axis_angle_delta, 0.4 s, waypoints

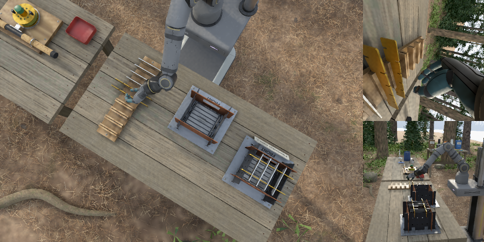R 573 -95 899, 0 -77 -64, 100 0 0, 16, tips 12 25 105, 17 53 105, 4 53 105. Base. Camera 695 234 1919, -12 -7 -99, -50 86 0

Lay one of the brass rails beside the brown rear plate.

position: 0.6 -1.4 -5.9; gripper: 1.6; thumb: 0.0 0.0 0.0; index: 0.0 0.1 0.0; middle: 0.0 0.0 0.0
base: 0.0 0.0 0.0
